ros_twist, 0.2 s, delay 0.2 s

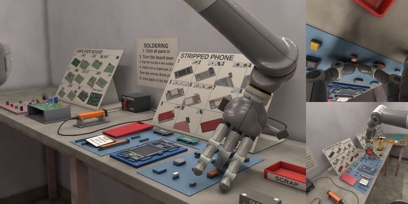R 618 -28 11, -35 22 -91, -66 -75 8, 4, tips 0 -15 158, 30 116 164, 0 12 160, -30 116 164. Base. Camera 204 -671 308, 35 92 -19, 94 -35 0

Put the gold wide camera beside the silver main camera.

twist: {linear: {x: -0.053, y: 0.173, z: 0.059}, angular: {x: -0.16, y: -0.09, z: -0.41}}
gripper: {position: 0.000}
thumb: {thumb_x: 0.000, thumb_y: 0.000, thumb_z: 0.000}
index: {index_x: 0.000, index_y: 0.000, index_z: 0.000}
middle: {middle_x: 0.000, middle_y: 0.000, middle_z: 0.000}
ring: {ring_x: 0.000, ring_y: 0.000, ring_z: 0.000}
cmd_vel: {linear: {x: 0.000, y: 0.000}, angular: {z: 0.00}}
